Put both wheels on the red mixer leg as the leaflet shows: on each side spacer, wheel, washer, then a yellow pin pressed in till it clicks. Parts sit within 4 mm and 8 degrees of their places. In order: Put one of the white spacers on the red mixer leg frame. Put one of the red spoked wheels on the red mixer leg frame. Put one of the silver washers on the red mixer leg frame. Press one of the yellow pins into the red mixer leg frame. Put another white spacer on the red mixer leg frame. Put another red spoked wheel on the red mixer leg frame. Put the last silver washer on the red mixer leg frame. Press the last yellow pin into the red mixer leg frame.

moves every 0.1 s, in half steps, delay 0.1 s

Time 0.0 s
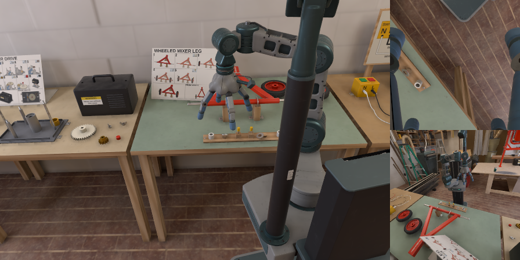C537 R522643472500600500402500481160t500407658i593500658m500593658r407500658e589587458

hold
B501500502
B504500509
B509500518
B514500528
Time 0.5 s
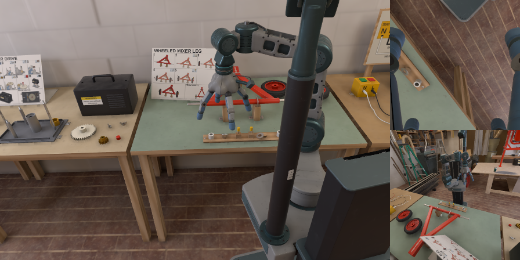C537 R520643472500600500402500479160t500407658i593500658m500593658r407500658e589587459

B517501536
R498500500 B521501544
R498500498 B525501550
B528501556
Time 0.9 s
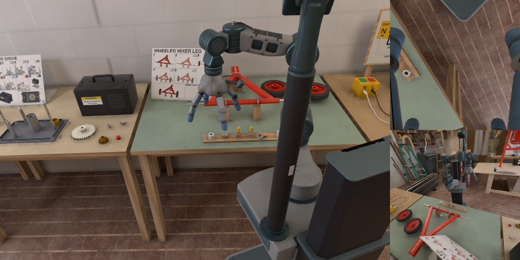C537 R510643471500600500405500468160t500407658i593500658m500593658r407500658e580587466

B531502563
B534502568
B536502571
B538503575
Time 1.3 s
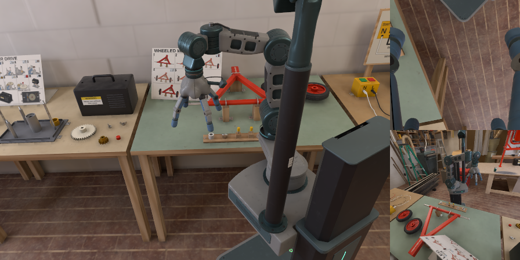C537 R494643468500600500414500450160t500407658i593500658m500593658r407500658e564587476

B539503579
R498500498 B539503579
B540503578
B540503579
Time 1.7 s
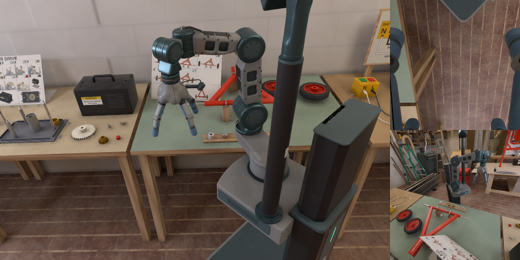C537 R475643460500600500429500430160t500407658i593500658m500593658r407500658e542587485

B539503578
B538503576
B536503572
B534503567
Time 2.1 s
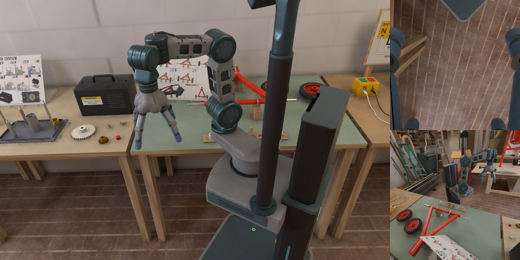C537 R459643447500600500447500415160t500407658i593500658m500593658r407500658e517587488

B532502561
B529502555
R500500502 B525502550
B521502544
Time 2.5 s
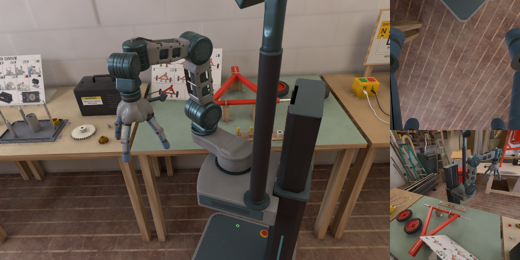C537 R448643435500600500464500407160t500407658i593500658m500593658r407500658e497587486

B518501534
B514501526
B510501519
B505501512
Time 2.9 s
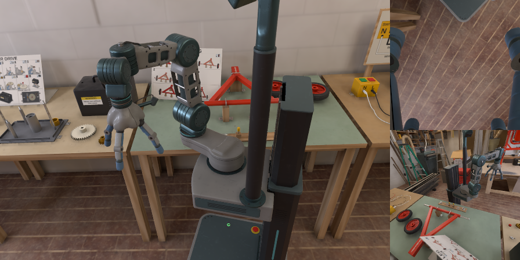C537 R443644429500600500474500403160t500407658i593500658m500593658r407500658e486587483

R502500502
hold
hold
R498500500
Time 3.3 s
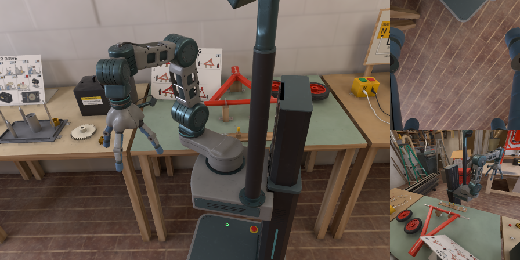C537 R443643428500600500475500403160t500407658i593500658m500593658r407500658e485587483

hold
hold
B500500500
B497500500
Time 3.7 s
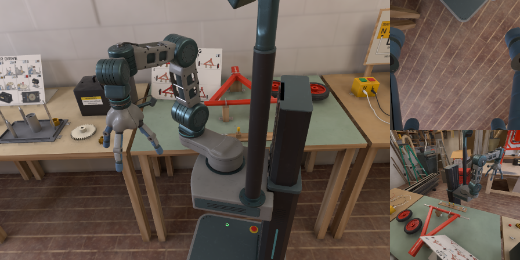C537 R443644428500600500475500403160t500407658i593500658m500593658r407500658e485587483

B492500501
B485500503
B479500505
B473500507
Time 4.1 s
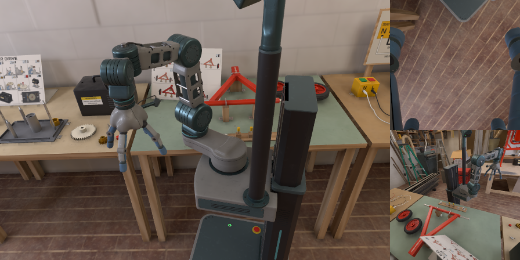C537 R448644427500600500475500403160t500407658i593500658m500593658r407500658e488587482

B467499509
B461499511
B456499510
B451499509
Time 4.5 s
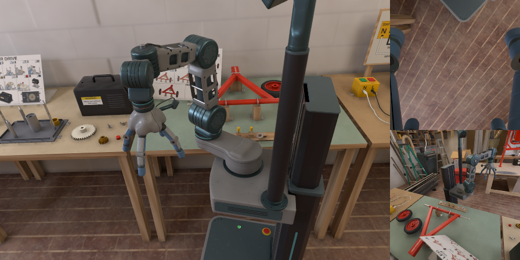C537 R463644421500600500476500403160t500407658i593500658m500593658r407500658e502587478

B446499509
B442499509
B439499510
B436498510
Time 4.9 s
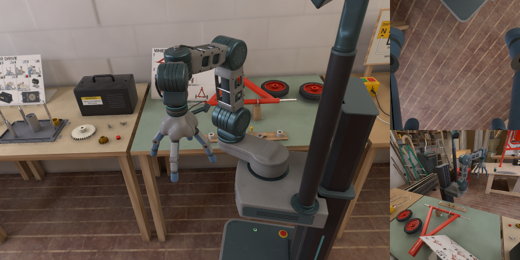C537 R488644414500600500479500402160t500407658i593500658m500593658r407500658e524587471

B433498509
B431499507
B429499507
B429499509
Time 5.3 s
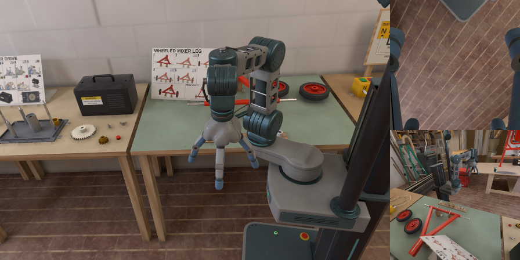C537 R518644405500600500481500402160t500407658i593500658m500593658r407500658e552587464

B429499509
B429499508
B429499508
B430499508
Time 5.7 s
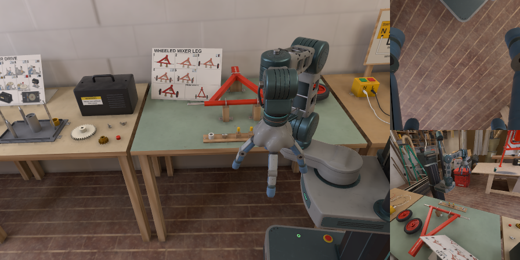C537 R551644397500600500484500401160t500407658i593500658m500593658r407500658e583587456

B433499508
B436499507
B439499506
B442499506
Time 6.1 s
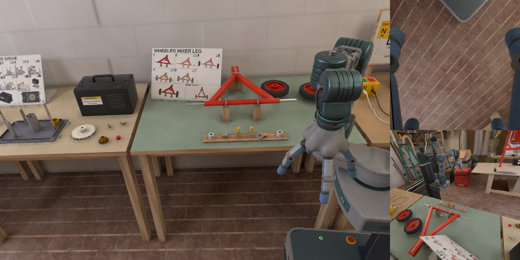C537 R581643391500600500487500401160t500407658i593500658m500593658r407500658e612587451

B446499506
B451499505
B456499504
B461499503
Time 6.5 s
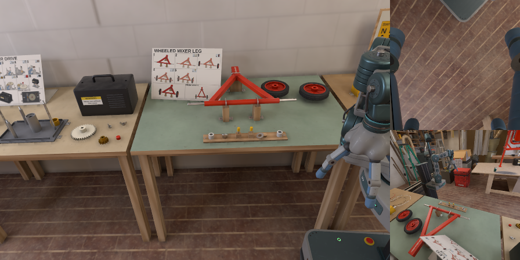C537 R605643386500600500489500401160t500407658i593500658m500593658r407500658e636587447

B466500503
B472500502
B478500502
B485500502
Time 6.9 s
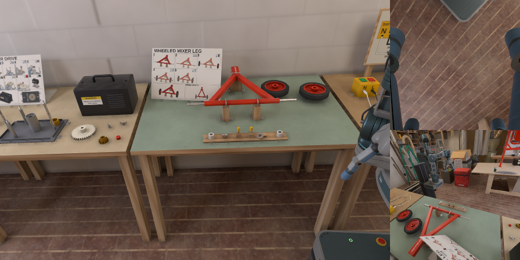C537 R620643384500600500490500400160t500407658i593500658m500593658r407500658e651587444

B491500502
hold
hold
hold
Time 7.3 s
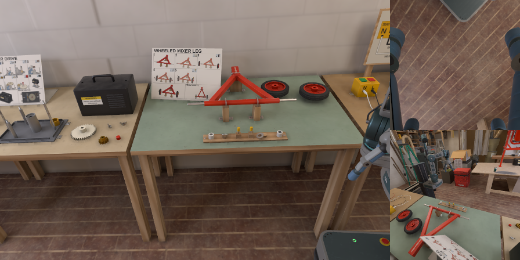C537 R623643383500600500490500400160t500407658i593500658m500593658r407500658e655587444

hold
R495506514500506498500t500502500i498500500m500498500r502500500 B500500500
R486516531498516496500t500512500i488500500m500488500r512500500
R472528558499530492500
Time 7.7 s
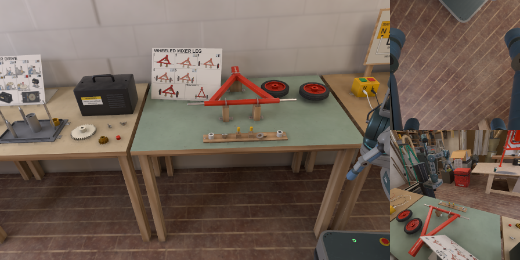C537 R622644385501600500487500401160t500409658i592500658m500592658r408500658e655587444

R462540581499540490500t500511499i489500499m500489499r511500499
R455548595499548488500t500511499i490500499m500490499r510500499
R454548603497552488500t500512500i489500500m500489500r511500500
R454548605497552488500t500513500i488500500m500488500r512500500
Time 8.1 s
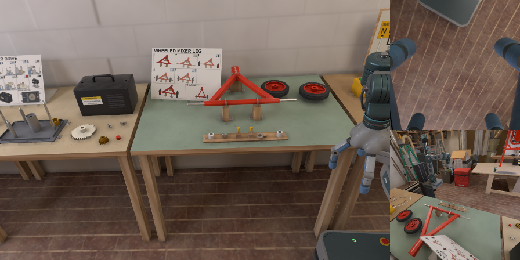C537 R614653403509600497457501410132t500425657i576500657m500576657r424500657e658587451

R456548607499554490500t500513500i488500500m500488500r512500500
R460546607503558492500t500512500i488500500m500488500r512500500
R464544608503560492500t500512500i488500500m500488500r512500500
R466542610504562494500t500512500i488500500m500488500r512500500
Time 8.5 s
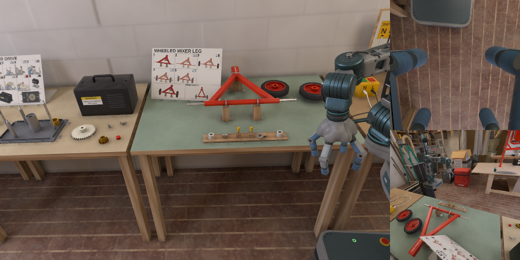C537 R605664425514599491425505434102t500441657i562500658m500562658r438500658e659588457

R470540612506566496500t500512500i488500500m500488500r512500500
R474536614508568499500t500512500i488500500m500488500r512500500
R476536615510568501500t500512500i488500500m500488500r512500500
R478536615512568503500t500512500i488500500m500488500r512500500e502508530
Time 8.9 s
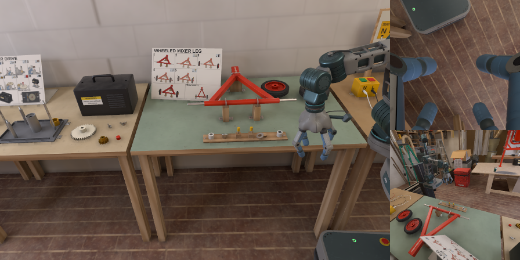C537 R599673449513598488403510478072t500457657i548500658m500548658r452500658e659588462

R478534615514566503500t500512500i488500500m500488500r512500500
R480534615514564505500t500505500i488500500m500488500r512500500
R480534615516562505500t500502500i496500500m500496500r504500500
R484534615520558507500t500508497i489500496m500489496r511500496
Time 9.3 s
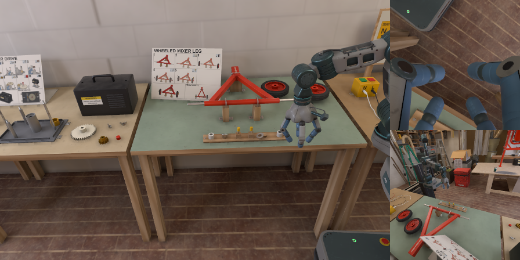C537 R595681474506599491404508527046t500469657i534500658m500534658r466500658e657590469

R484532615522556508500t500503500i496500500m500495500r504500500
R484532615522554508500t500507498i487500496m500487496r513500496
R484532613521552510500t500498501i500500501m500500501r500500501
R487528601522546508500
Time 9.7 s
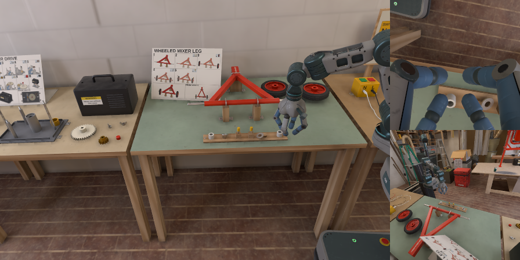C537 R591688500501600503423498564031t500475656i525500655m500525655r475500655e653593474

R488524583518538505500i505500502m500505502r495500502
R488516557514526505500
R492510533510516505500
R495502514506508502500
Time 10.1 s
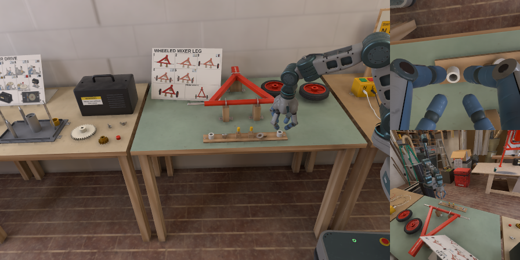C537 R590693516500599514441489580038t500472657i529500657m500529657r471500657e648596478

hold
hold
hold
hold
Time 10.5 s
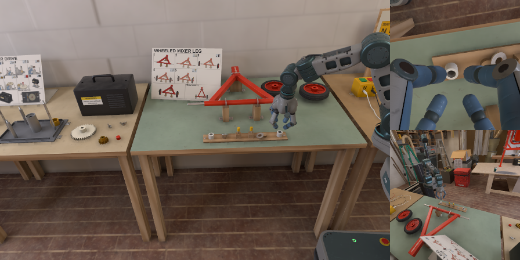C537 R589693517499599515443487581038t500472657i529500657m500529657r471500657e647596478

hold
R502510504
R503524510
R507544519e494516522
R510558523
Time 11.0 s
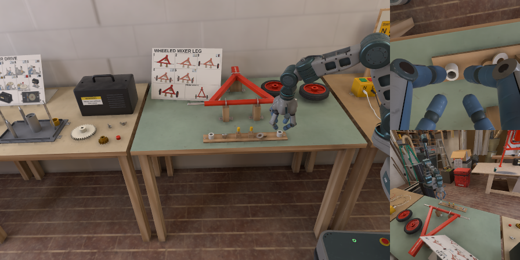C537 R590695518499599515443487581038t500472657i529500657m500529657r471500657e646597479

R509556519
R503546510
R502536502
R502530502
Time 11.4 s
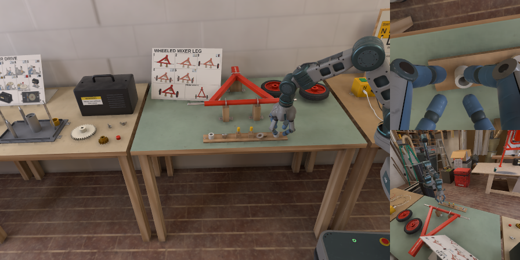C537 R591707522500599515443487581038t500472657i529500657m500529657r471500657e643601484

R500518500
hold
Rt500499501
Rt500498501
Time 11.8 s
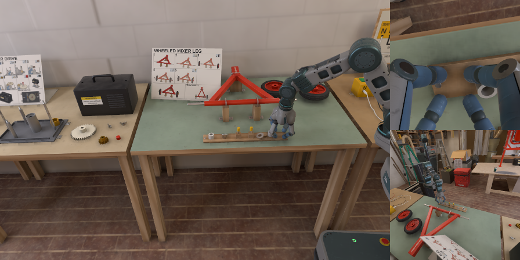C537 R591710522499599515443487581037t500473657i529500657m500529657r471500657e642602485

hold
R500496500
R500484500t500497501
R500466500
R496454500500496500500t500500501
R478462502500478500500t500501500
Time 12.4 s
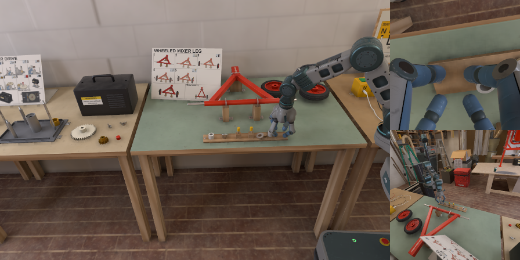C537 R591707522499599515443487581040t500470657i529500657m500529657r471500657e643601484

R460478505500458500500
R453498507500450500500
R457512507500454500500
R474524504500472500500
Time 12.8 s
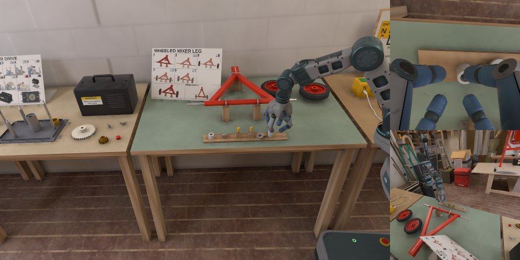C537 R584702523495599514424487564039t500471658i529500657m500529657r471500657e642601484

R490534499
R500536500502498502500
R502530500
R502516500
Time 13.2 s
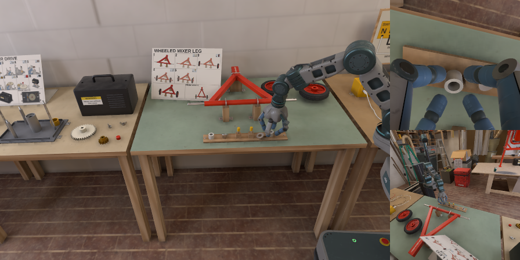C537 R581708523494599514417487554039t500471658i529500657m500529657r471500657e638605486

hold
R500502500
hold
Rt500504500i496500500m500496500r504500500
hold
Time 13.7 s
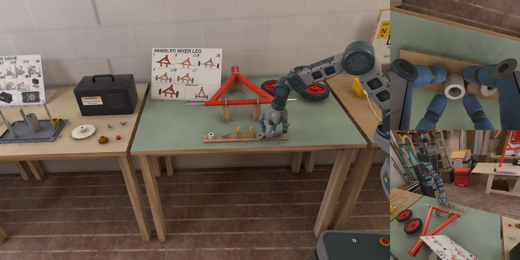C537 R581710523493599514417486554038t500472657i529500657m500529657r471500657e638605486

Rt500504500i496500500m500496500r504500500
Rt500504500i496500500m500496500r504500500
Rt500504500i496500500m500496500r504500500
Rt500504500i496500500m500496500r504500500
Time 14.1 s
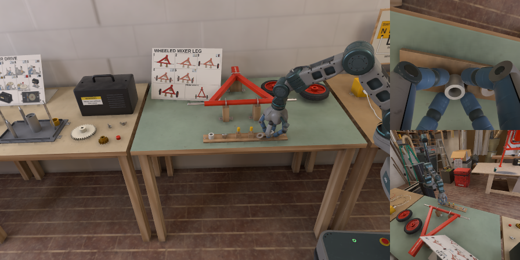C537 R581710523493599514417486554027t500477657i524500657m500524657r476500657e638605486

Rt500504500i496500500m500496500r504500500
Rt500499500i496500500m500501500r504500500
Rt500502499i498500499m500497499r503500499
Rt500506497i491500495m500490495r509500495
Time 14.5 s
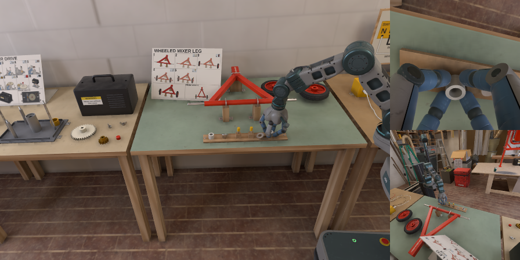C537 R581710523493599514417486554025t500479657i521500658m500523658r479500658e638605486

Rt500511495i485500492m500483492r515500492
Rt500512494i483500491m500482491r517500491
Rt500511495
R500492500
